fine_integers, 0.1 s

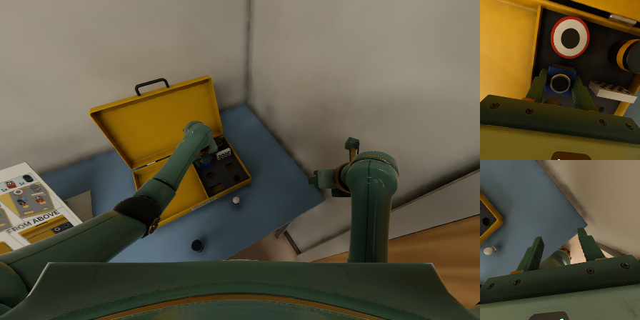R 364 -252 185, 41 0 -91, 1 -100 1, 59. L 530 151 41, 16 9 -98, 48 -88 0, 41. Base. Head 0 56. Camera 108 0 676, 56 0 -83, 0 -100 0
36367,-25225,18493,30648,207,6586,5910,53014,15118,4063,-29858,-7629,-2677,4129,0,0,0,8,9757

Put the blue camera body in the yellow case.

36399,-25218,18481,30650,208,6583,5910,53038,15131,4021,-29849,-7620,-2540,5629,-8,1,3,6,9756
